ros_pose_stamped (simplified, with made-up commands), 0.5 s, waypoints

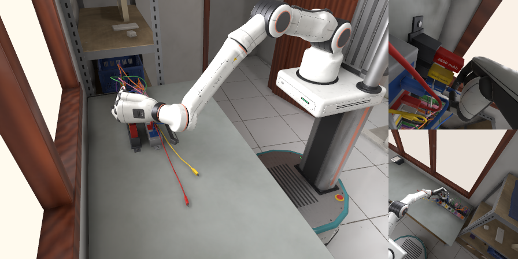R 862 -78 128, 9 -99 -15, 100 8 6, 0, tips 25 55 154, 26 77 156, 9 64 89, -14 61 80, -31 59 72. Base. Camera 882 820 651, -25 -76 -61, -95 31 0
pose: {position: {x: 0.8623, y: -0.0783, z: 0.1282}, orientation: {x: 0.529, y: 0.543, z: -0.427, w: 0.494}}
gripper: {position: 0.0000}
thumb: {thumb_x: 0.0249, thumb_y: 0.0546, thumb_z: 0.1536}
index: {index_x: 0.0263, index_y: 0.0765, index_z: 0.1562}
middle: {middle_x: 0.0091, middle_y: 0.0641, middle_z: 0.0890}
ring: {ring_x: -0.0142, ring_y: 0.0611, ring_z: 0.0797}
little: {little_x: -0.0310, little_y: 0.0591, little_z: 0.0721}
base: {forward: 0.0000, left: 0.0000, turn_left: 0.000}

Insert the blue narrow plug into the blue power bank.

pose: {position: {x: 0.8626, y: -0.0795, z: 0.1263}, orientation: {x: 0.526, y: 0.542, z: -0.429, w: 0.495}}
thumb: {thumb_x: 0.0294, thumb_y: 0.0769, thumb_z: 0.1422}
index: {index_x: 0.0320, index_y: 0.0536, index_z: 0.1403}
middle: {middle_x: 0.0091, middle_y: 0.0636, middle_z: 0.0895}
ring: {ring_x: -0.0148, ring_y: 0.0612, ring_z: 0.0791}
little: {little_x: -0.0302, little_y: 0.0589, little_z: 0.0729}
base: {forward: 0.0001, left: 0.0003, turn_left: 0.000}
